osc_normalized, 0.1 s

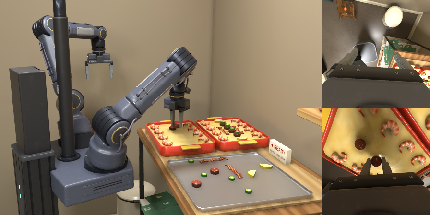R 487 -5 93, 0 0 -100, 42 -91 0, 30. L 311 433 265, 0 0 -100, 96 -27 0, 110. Base. Camera -488 -1331 601, 54 80 -25, 83 -56 0

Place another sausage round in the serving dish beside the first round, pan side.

[0.006, 0.011, -0.050, -0.002, 0.005, 0.005, 0.48, 0.000, 0.000, 0.000, 0.000, 0.000, 0.000, -1.00, 0.000, 0.000, 0.000]
